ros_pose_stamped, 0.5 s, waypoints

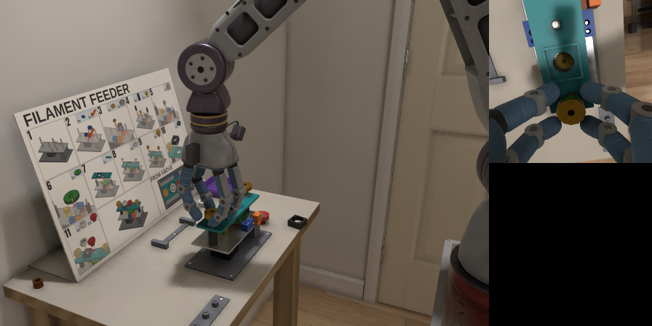R 762 140 115, 0 0 -100, -99 15 0, 18, tips 18 -17 146, 18 17 146, -18 17 147, -18 -17 146. Base. Camera 396 762 495, 41 -83 -37, -90 -44 -1
pose: {position: {x: 0.7617, y: 0.1395, z: 0.1148}, orientation: {x: -0.653, y: 0.757, z: 0.002, w: 0.001}}
gripper: {position: 0.0183}
thumb: {thumb_x: 0.0184, thumb_y: -0.0170, thumb_z: 0.1465}
index: {index_x: 0.0184, index_y: 0.0173, index_z: 0.1464}
middle: {middle_x: -0.0184, middle_y: 0.0169, middle_z: 0.1467}
ring: {ring_x: -0.0184, ring_y: -0.0171, ring_z: 0.1465}
base: {forward: 0.0000, left: 0.0000, turn_left: 0.000}

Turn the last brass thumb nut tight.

pose: {position: {x: 0.7614, y: 0.1393, z: 0.1148}, orientation: {x: -0.731, y: 0.682, z: 0.002, w: -0.001}}
gripper: {position: 0.0122}
thumb: {thumb_x: 0.0184, thumb_y: -0.0130, thumb_z: 0.1464}
index: {index_x: 0.0184, index_y: 0.0133, index_z: 0.1464}
middle: {middle_x: -0.0184, middle_y: 0.0124, middle_z: 0.1467}
ring: {ring_x: -0.0184, ring_y: -0.0131, ring_z: 0.1464}
base: {forward: 0.0004, left: 0.0000, turn_left: 0.000}
